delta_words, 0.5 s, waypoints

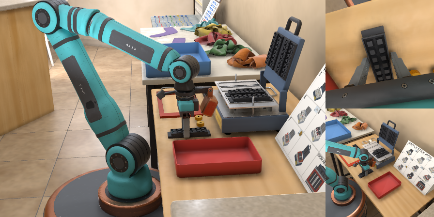R 60 620 1426, 0 100 0, -6 0 100, 49. Camera 639, -1 35 94, 100 3 0

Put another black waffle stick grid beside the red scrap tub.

R right 24 up 68 away 12 tipaway 0
